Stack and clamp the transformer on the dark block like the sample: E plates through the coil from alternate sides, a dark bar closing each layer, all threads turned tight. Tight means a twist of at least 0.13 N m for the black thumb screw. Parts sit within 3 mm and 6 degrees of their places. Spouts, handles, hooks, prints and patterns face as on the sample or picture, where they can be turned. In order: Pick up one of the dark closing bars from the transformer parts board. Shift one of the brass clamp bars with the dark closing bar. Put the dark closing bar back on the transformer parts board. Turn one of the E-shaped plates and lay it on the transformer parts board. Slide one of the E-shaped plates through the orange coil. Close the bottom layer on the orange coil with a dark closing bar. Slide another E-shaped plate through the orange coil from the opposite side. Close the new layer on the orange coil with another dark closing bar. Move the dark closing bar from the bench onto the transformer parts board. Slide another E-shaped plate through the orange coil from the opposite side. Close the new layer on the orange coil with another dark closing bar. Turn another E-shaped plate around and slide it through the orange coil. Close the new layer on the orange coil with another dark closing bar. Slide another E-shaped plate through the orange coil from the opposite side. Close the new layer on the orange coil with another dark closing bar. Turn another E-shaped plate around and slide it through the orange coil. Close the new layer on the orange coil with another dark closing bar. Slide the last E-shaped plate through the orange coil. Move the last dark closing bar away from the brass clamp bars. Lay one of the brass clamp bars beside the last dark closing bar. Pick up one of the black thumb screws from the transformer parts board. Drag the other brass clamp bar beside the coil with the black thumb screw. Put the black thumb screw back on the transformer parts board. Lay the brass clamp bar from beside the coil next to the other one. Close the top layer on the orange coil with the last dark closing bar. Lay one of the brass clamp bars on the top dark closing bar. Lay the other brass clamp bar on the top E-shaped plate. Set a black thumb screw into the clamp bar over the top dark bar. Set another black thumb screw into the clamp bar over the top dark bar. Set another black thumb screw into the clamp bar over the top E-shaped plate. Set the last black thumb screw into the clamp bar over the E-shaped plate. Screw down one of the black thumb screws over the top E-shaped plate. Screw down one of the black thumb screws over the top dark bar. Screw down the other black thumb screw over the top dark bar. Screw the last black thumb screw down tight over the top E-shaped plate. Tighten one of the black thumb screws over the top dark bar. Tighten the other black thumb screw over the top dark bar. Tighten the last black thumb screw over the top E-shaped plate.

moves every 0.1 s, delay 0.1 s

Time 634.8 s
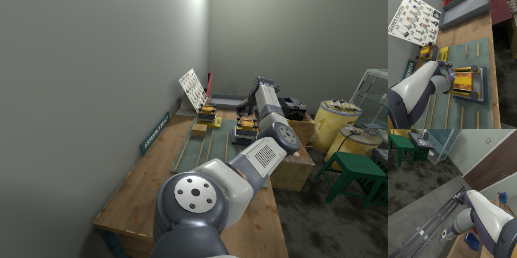C531 R642568246500600500599500512096t515488623i521606624m504606625r487607622l472604602e595546166 L571601439505599487536486408000t533422595i530386620m505460564r490462559l478462555e558568344 E583531

L489502488i500503501
L484505496i498503501
L483505504
L486504510
